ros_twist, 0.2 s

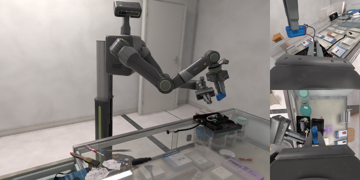R 702 -201 206, 38 11 -92, 67 -72 19, 19. L 649 -175 130, 20 -95 -23, -93 -11 -34, 7. Camera 490 -1335 478, -24 93 -26, 96 26 4

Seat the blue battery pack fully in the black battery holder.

right_twist: {linear: {x: 0.014, y: -0.062, z: -0.057}, angular: {x: 0.08, y: 0.32, z: -0.63}}
right_gripper: {position: 0.009}
left_twist: {linear: {x: 0.008, y: -0.010, z: -0.024}, angular: {x: 0.12, y: 0.17, z: 0.08}}
left_gripper: {position: 0.000}
